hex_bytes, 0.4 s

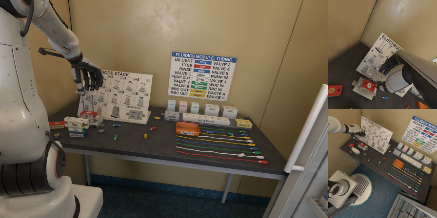R -381 301 870, 1 100 7, 11 -7 99, 35, tips 21 44 178, 31 100 181, 5 100 181, -18 115 173, -39 118 155. Base. Camera 500, 3 39 92, 100 -9 0

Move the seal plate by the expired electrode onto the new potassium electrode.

7FC7F685D800800800DA2800800800800800800800800800800800800800800800800800800
